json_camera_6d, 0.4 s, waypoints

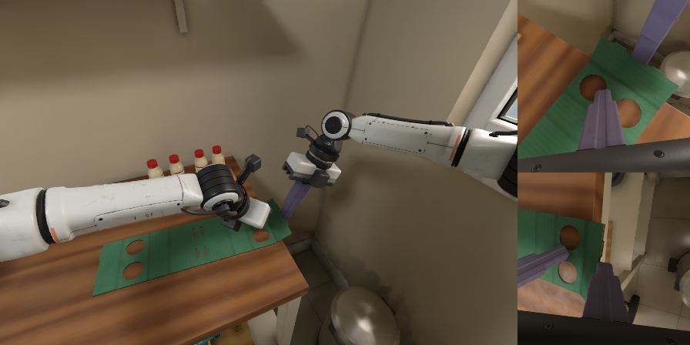R 70 106 616, -39 79 46, 87 15 48, 0. L -12 126 603, 21 40 89, 90 28 -34, 0. Base. Camera 1352, 0 -79 -62
{"right": {"position": [0.070, 0.106, 0.616], "rotation": [-0.311, -0.590, 0.745, 0.866, 0.148, 0.478], "gripper": 0.000}, "left": {"position": [-0.012, 0.126, 0.603], "rotation": [0.389, -0.873, 0.294, 0.896, 0.285, -0.340], "gripper": 0.000}, "base": [0.000, 0.000, 0.000]}

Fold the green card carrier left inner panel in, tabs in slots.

{"right": {"position": [0.041, 0.106, 0.606], "rotation": [-0.313, -0.586, 0.747, 0.843, 0.192, 0.503], "gripper": 0.000}, "left": {"position": [-0.010, 0.135, 0.610], "rotation": [0.386, -0.872, 0.299, 0.895, 0.276, -0.351], "gripper": 0.000}, "base": [0.000, 0.000, 0.000]}
